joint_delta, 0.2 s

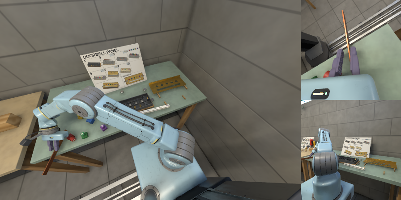R joints -48 61 14 62 9 86 37, 319 593 35, -66 26 -70, 36 93 1, 18. Torso joints 473. Base. Camera 9 156 613, 57 -23 -79, -38 -93 0

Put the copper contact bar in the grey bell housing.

R500500500501500498500500 B500500500
